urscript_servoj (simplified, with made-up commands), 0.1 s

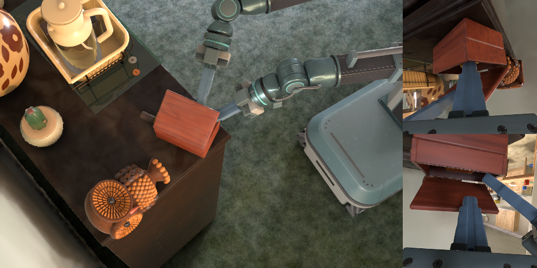R joints 13 111 145 62 -59 -75, 851 -171 121, 67 62 -41, -68 74 0, 0. L joints -23 139 115 -10 -36 12, 842 -133 79, 78 -21 -59, 26 96 0, 0. Torso joints 862. Camera 1126 283 1323, -18 -30 -94, -86 52 0
right: servoj([0.2258, 0.111, 0.145, 1.0743, -1.0270, -1.3007])
right: rq_move(255)
left: servoj([-0.3937, 0.139, 0.115, -0.1733, -0.6364, 0.2126])
left: rq_move(255)
set_torso([0.862])

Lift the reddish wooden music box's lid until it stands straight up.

right: servoj([0.2256, 0.111, 0.145, 1.0819, -1.0253, -1.3038])
right: rq_move(254)
left: servoj([-0.3923, 0.142, 0.117, -0.1589, -0.6674, 0.2022])
set_torso([0.861])
